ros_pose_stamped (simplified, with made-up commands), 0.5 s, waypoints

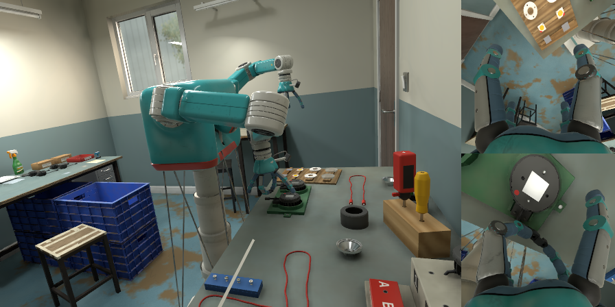R 281 -101 77, 10 -4 -99, -28 -96 1, 28, tips 0 -21 111, 85 0 116, 0 21 111, -87 0 116. L 314 396 319, -1 0 -100, 0 -100 0, 126, tips 0 73 123, 73 0 123, 0 -73 123, -73 0 123. Base. Camera 462 -1033 453, -31 93 -23, 95 28 -13
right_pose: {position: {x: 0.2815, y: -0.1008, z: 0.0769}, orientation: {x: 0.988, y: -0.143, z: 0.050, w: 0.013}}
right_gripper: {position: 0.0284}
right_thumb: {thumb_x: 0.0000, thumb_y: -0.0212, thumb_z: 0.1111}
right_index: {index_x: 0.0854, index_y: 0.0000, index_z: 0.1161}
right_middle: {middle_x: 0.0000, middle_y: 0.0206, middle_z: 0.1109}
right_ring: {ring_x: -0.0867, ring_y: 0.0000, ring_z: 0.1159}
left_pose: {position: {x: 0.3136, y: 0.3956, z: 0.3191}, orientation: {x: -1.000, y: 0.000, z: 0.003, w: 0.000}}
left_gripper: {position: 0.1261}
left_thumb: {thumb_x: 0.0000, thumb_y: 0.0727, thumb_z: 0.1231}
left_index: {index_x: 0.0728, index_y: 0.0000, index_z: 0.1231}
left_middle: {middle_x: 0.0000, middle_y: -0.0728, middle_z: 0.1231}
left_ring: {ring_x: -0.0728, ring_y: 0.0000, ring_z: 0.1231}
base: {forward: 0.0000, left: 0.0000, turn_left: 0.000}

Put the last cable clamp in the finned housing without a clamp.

right_pose: {position: {x: 0.2826, y: -0.0725, z: 0.0623}, orientation: {x: 0.997, y: -0.045, z: 0.055, w: 0.009}}
right_gripper: {position: 0.0133}
right_thumb: {thumb_x: 0.0000, thumb_y: -0.0190, thumb_z: 0.1100}
right_index: {index_x: 0.0853, index_y: 0.0000, index_z: 0.1168}
right_middle: {middle_x: 0.0000, middle_y: 0.0162, middle_z: 0.1092}
right_ring: {ring_x: -0.0863, ring_y: 0.0000, ring_z: 0.1160}
left_pose: {position: {x: 0.3134, y: 0.3954, z: 0.3193}, orientation: {x: -1.000, y: 0.000, z: 0.003, w: 0.000}}
base: {forward: 0.0001, left: 0.0000, turn_left: 0.000}
